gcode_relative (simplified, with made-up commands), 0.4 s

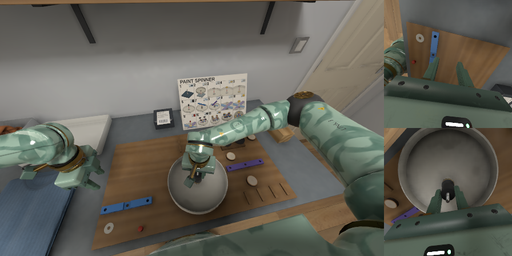R 332 -82 98, 0 0 -100, 34 94 0, 30. L 356 263 169, 0 -1 -100, 100 -1 0, 42. Base. Head -12 47. Camera 127 -16 604, 67 -14 -73, -20 -98 0

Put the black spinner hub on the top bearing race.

T1 G91 G1 X0.0 Y0.0 Z-17.3 A0.0 B0.0 C0.0 S18.3
